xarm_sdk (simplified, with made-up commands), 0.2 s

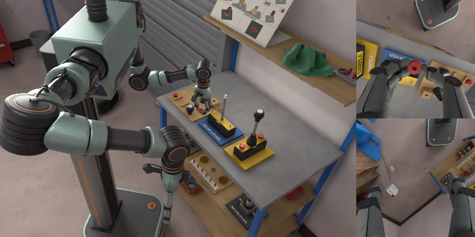R 394 -409 380, 0 0 -100, 0 100 0, 126, tips 0 -75 146, 12 74 147, -12 74 147. L 399 240 179, 0 0 -100, -88 47 0, 19, tips 0 18 145, 12 -18 146, -12 -17 146. Base. Camera 495 -892 1152, -13 72 -68, 98 20 2
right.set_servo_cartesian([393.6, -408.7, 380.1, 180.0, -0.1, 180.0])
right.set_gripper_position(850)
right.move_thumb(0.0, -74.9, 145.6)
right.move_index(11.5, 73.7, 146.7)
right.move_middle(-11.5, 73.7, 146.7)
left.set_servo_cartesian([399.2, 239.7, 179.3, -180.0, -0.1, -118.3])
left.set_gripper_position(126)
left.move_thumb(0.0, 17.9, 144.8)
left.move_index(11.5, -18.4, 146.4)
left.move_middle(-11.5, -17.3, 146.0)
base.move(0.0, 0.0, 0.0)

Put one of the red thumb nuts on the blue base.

right.set_servo_cartesian([394.0, -408.8, 379.9, 180.0, -0.1, 180.0])
left.set_servo_cartesian([450.1, 224.9, 176.6, -180.1, 0.0, -93.3])
left.set_gripper_position(25)
left.move_thumb(0.0, -2.5, 135.7)
left.move_index(11.5, -1.4, 139.7)
left.move_middle(-11.5, -3.1, 140.8)
base.move(0.2, 0.0, 0.0)
